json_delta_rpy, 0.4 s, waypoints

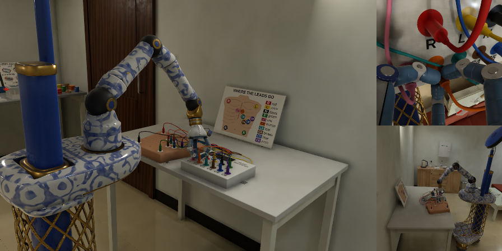R 464 -135 66, -21 -38 -90, -46 -77 43, 6, tips 0 -7 129, 11 5 134, -13 5 133. Base. Camera -571 -1042 614, 70 66 -28, 69 -72 3

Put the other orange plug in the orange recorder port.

{"arm": {"position": {"x": 0.4, "y": 0.1, "z": -3.6}, "rotation": {"roll": 0.2, "pitch": 0.0, "yaw": 0.0}, "grip": 0.00, "thumb": {"thumb_x": 0.0, "thumb_y": 3.2, "thumb_z": -1.7}, "index": {"index_x": -15.0, "index_y": -8.1, "index_z": -11.0}, "middle": {"middle_x": 14.2, "middle_y": -5.9, "middle_z": -10.3}}, "base": {"forward": -0.1, "left": 0.0, "turn_left": 0.0}}
